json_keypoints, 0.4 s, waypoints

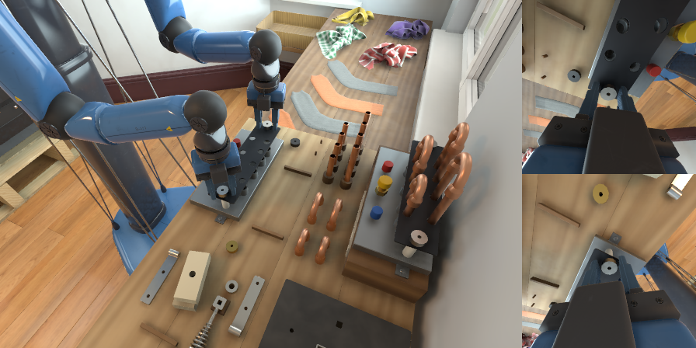R 459 -129 83, 0 0 -100, -78 -63 0, 36. L 458 131 83, 0 0 -100, -97 -23 0, 36. Base. Camera 736 -473 628, -30 59 -75, 91 42 -3
{"right": {"points": [458.8, -128.7, 203.5, 481.2, -111.4, 83.5, 437.4, -146.6, 83.4]}, "left": {"points": [458.2, 131.7, 202.5, 431.3, 124.8, 82.5, 485.6, 137.8, 82.6]}, "base": [0.0, 0.0, 0.000]}

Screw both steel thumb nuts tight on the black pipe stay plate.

{"right": {"points": [459.2, -128.4, 204.0, 461.0, -100.8, 83.9, 458.1, -156.9, 84.1]}, "left": {"points": [458.5, 131.3, 202.8, 445.6, 106.8, 82.7, 472.2, 155.9, 82.8]}, "base": [0.0, -0.2, 0.000]}
